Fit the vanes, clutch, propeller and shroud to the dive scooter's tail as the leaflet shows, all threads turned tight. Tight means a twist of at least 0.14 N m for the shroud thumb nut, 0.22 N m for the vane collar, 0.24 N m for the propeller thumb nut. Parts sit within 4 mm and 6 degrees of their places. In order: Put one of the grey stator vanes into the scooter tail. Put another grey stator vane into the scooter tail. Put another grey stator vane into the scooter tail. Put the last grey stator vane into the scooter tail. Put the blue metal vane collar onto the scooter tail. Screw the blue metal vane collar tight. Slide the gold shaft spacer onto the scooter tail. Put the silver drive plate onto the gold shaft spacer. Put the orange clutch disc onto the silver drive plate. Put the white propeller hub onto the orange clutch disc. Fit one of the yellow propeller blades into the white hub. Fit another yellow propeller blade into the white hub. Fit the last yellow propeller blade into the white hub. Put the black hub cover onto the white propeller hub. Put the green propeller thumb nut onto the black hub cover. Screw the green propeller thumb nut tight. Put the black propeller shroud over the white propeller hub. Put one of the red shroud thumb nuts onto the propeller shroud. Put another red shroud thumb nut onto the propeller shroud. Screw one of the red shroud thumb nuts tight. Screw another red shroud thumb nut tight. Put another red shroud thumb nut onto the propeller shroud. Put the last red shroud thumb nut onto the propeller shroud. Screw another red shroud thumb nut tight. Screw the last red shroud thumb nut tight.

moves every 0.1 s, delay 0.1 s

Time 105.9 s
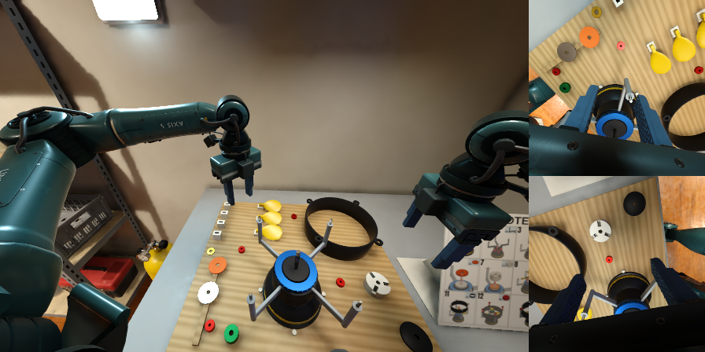C533 R578575305500600501489501401082e624537248 L484576341500600501576500565046e412528321

hold
R501500500
hold
hold
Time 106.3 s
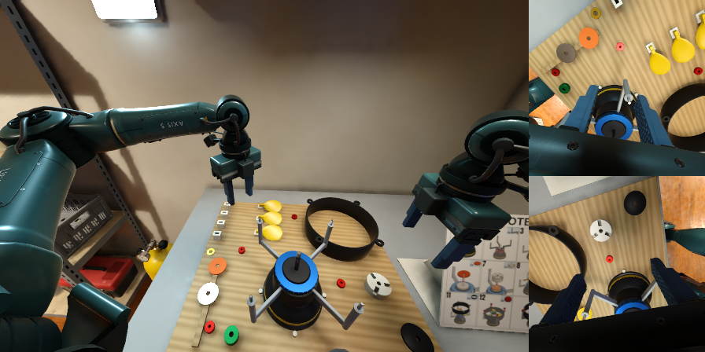C533 R578574305500600500489500401082e623537248 L484576341500600500576500565046e412528321

hold
L486512502500502500500
L470525505500503500500
L460535507500504500500
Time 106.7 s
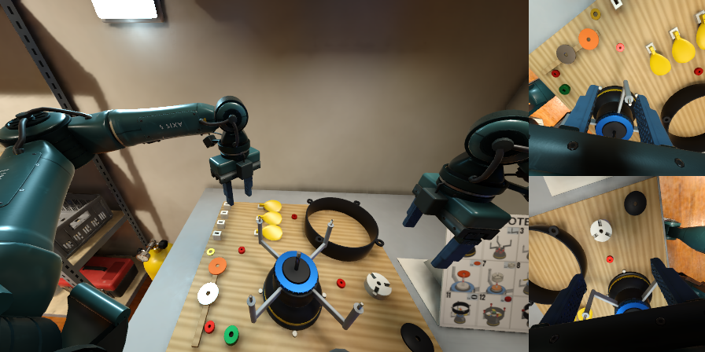C533 R578575305500600500489500401082e623537248 L482578341500600500577500564046e410529320

L457540507500505500500
L459546506500505500500
L464550506500504500500
L471554505500503500500
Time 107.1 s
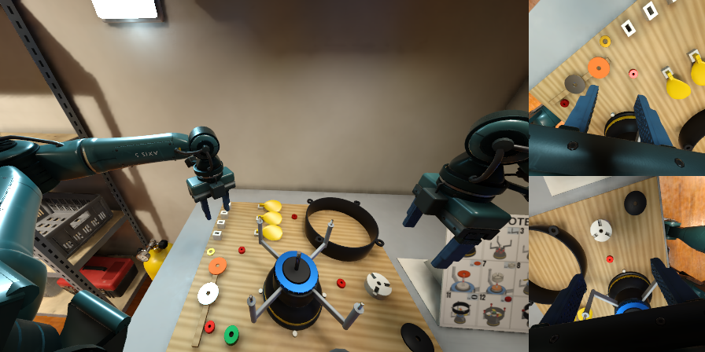C533 R578575305500600500489500401082e624537248 L464595344500600500581500558046e397538311

L477557504500502500500e491513493
L484560502e500513499
L491559501501501500500e506514505
L496551500
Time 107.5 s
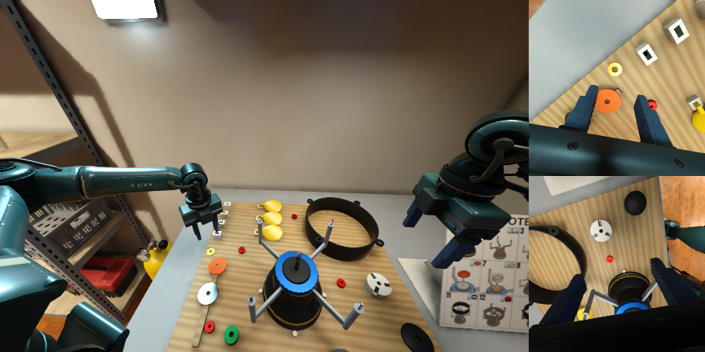C533 R578575305500600500489500401082e624537248 L454621346500600499583500556046e393544308

L499538500
L500521500
hold
hold
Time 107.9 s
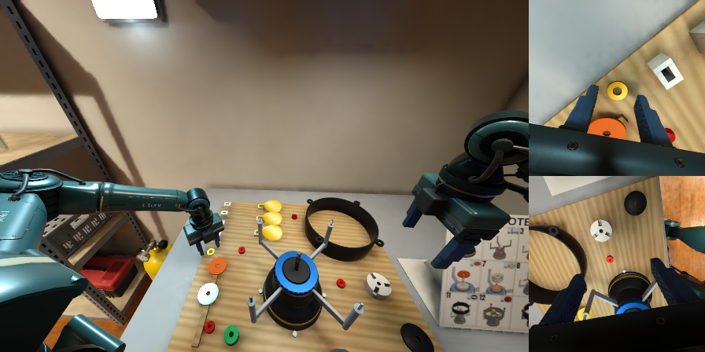C533 R578575305500600500489500401082e623537248 L453638346500600500584500555046e396549310

hold
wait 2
L500500501
hold
hold
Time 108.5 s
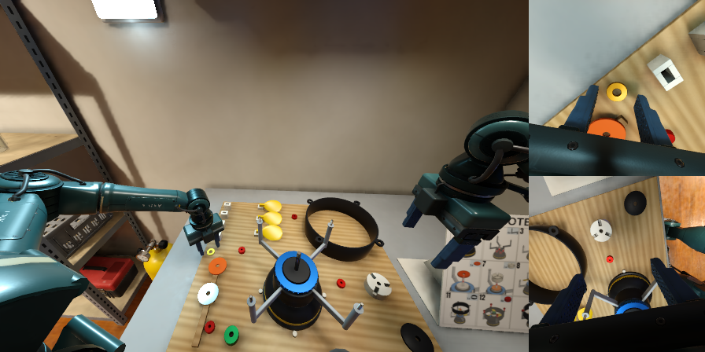C533 R578575305500600500489500401082e624537248 L453638346500600500584500555046e396549310

hold
L500505500500500500493
L500510499500500500491
L500512499
L500511500
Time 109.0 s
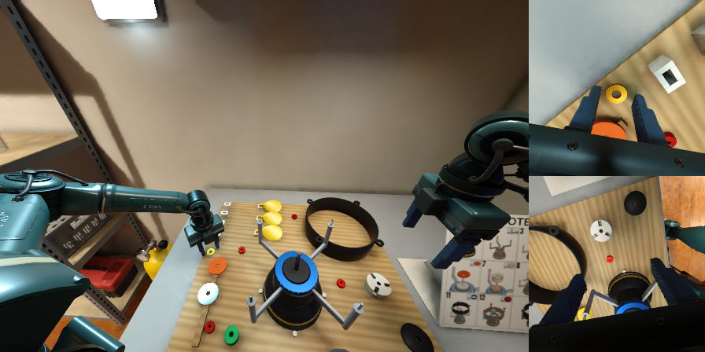C533 R578575305500600500489500401082e623537248 L453640346500600500584500555037e396550311

L500507500
hold
L500504500500500500480
hold
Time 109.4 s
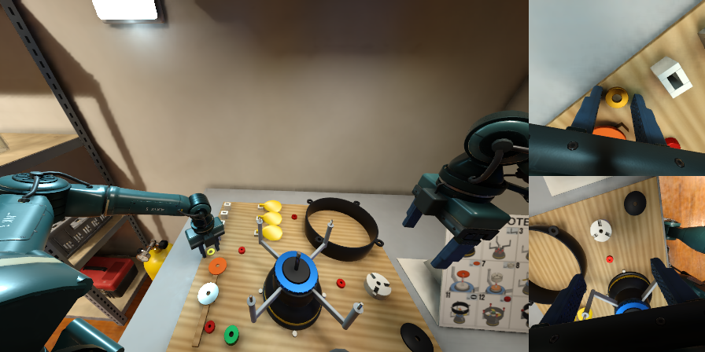C533 R578575305500600500489500401082e623537248 L453642346500600500584500555037e397551311

hold
hold
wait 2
L501487500
L503469499
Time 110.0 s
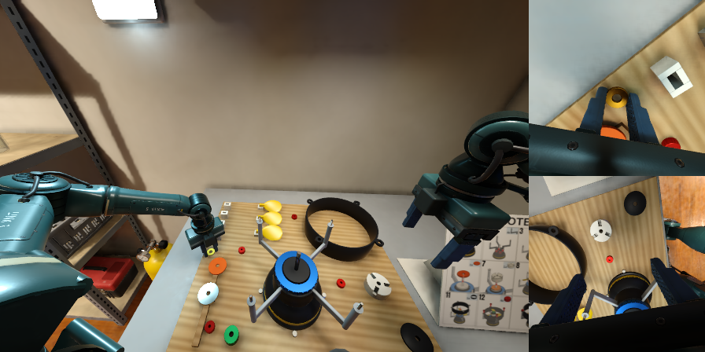C533 R578575305500600500489500401082e623537248 L453642346500600500584500555026e397551311

L509454496
L517449492
L526453487e505485506
L534459483e513486513
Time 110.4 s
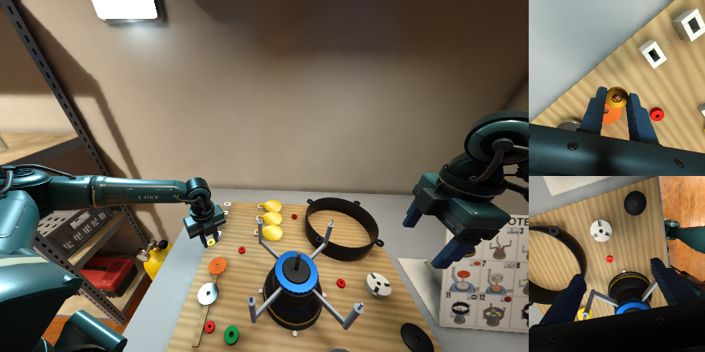C533 R578575305500600500489500401082e624537248 L457625344500600501584499555026e394546309

L540467480e520490517
L545472478499500500500e527490521
L546476477
L547477476
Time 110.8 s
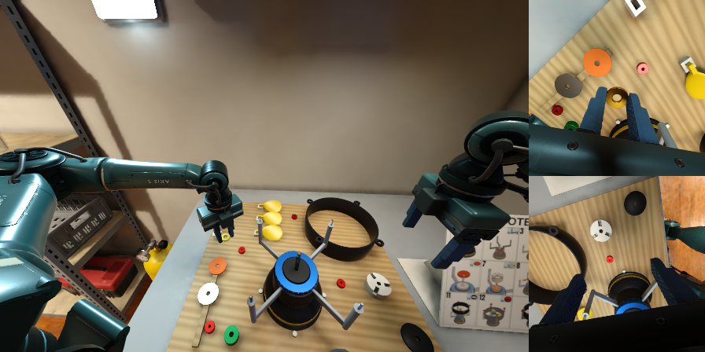C533 R578574305500600500489500401082e624537248 L474609335500600500583500555026e403541316

L548478476
L547478477
L547478477
L547478476e548484513
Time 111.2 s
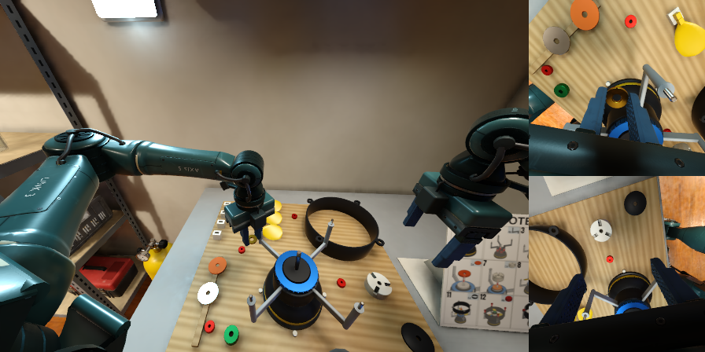C533 R578574305500600500489500401082e623537248 L494598325500600500583500555026e420536325

L548478477
L545480478
L533491483
L520502490
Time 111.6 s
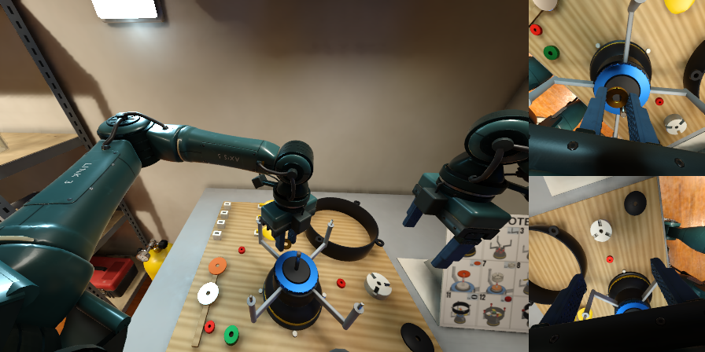C533 R578574305500600500489500401082e623537248 L515589315499600500583500555026e442530330

L509505496
hold
hold
hold
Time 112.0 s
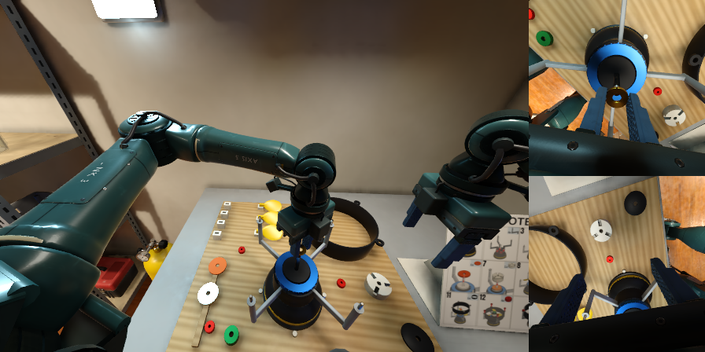C533 R578574305500600500489500401082e623537248 L520590312500600500583500555026e448530330

hold
hold
L499501500
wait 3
L500503500
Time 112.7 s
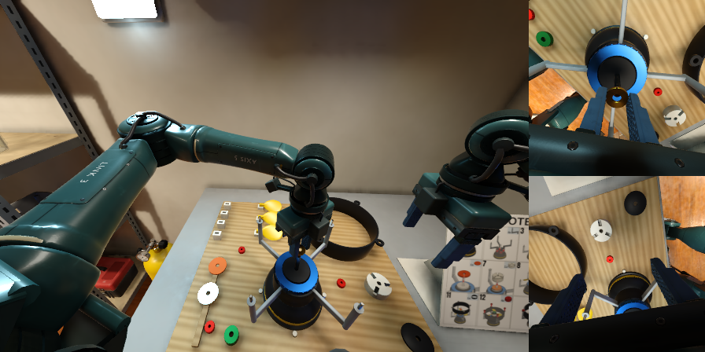C533 R578574305500600500489500401082e623537248 L520590312500600500583500555026e447530330

L500507500
L500511500
L500514500
L500520500
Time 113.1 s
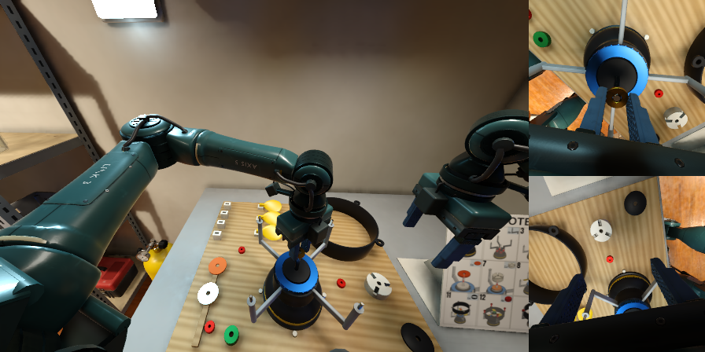C533 R578574305500600500489500401082e623537248 L520594312500600500583500555026e447532330

L500525500
L500527500
L500526500
L500520500
